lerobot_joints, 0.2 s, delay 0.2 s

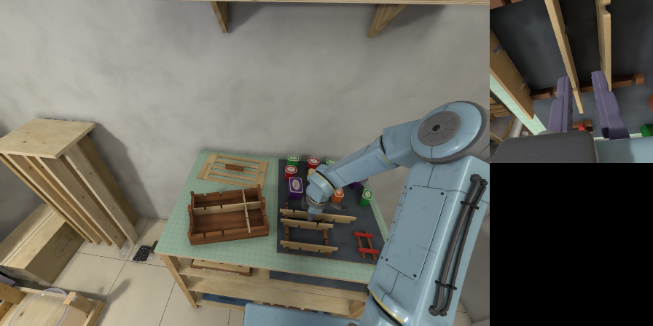R joints 25 41 36 124 -59 35 -50, 476 17 82, 0 1 -100, 100 0 0, 20. Torso joints 547. Camera 22 196 740, 73 10 -68, 13 -99 0
{"j1.pos": 25.5, "j2.pos": 41.5, "j3.pos": 36.0, "j4.pos": 124.0, "j5.pos": -59.0, "j6.pos": 34.8, "j7.pos": -49.9, "grip.pos": 28, "t1.pos": 546.8}

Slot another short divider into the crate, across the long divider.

{"j1.pos": 20.4, "j2.pos": 43.9, "j3.pos": 30.5, "j4.pos": 125.4, "j5.pos": -63.3, "j6.pos": 29.1, "j7.pos": -41.6, "grip.pos": 28, "t1.pos": 546.9}
